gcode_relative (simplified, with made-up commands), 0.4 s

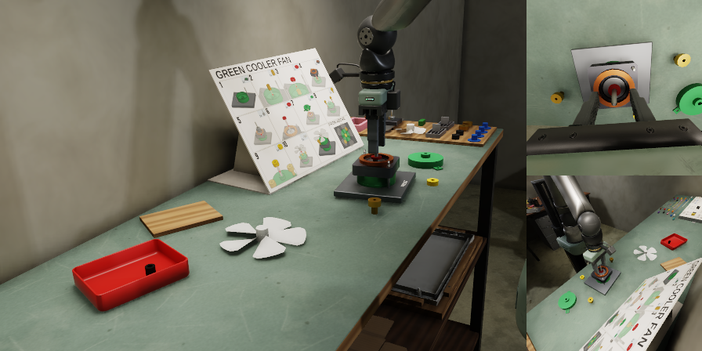R 461 -149 99, 0 0 -100, 13 -99 0, 47. Base. Camera 79 846 404, 53 -78 -33, -84 -54 -7

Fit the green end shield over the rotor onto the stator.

G91 G1 X-0.4 Y-1.0 Z23.1 A0.0 B0.0 C0.0 S103.2
